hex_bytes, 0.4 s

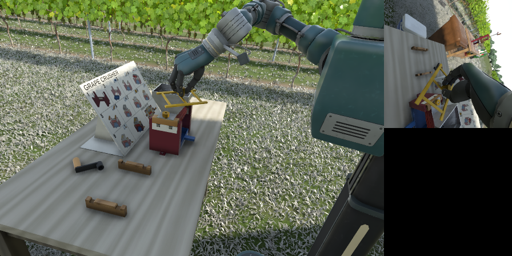R -7 234 657, -18 92 34, -88 0 -47, 7, tips 15 35 124, 24 56 126, 6 59 125, -10 42 56, -22 42 51. Base. Camera 1325, 4 48 88, 100 -8 0

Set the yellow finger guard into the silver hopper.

4CA6F79679457F8B3FFFF800800800800800800800800800800800800800800800800800800
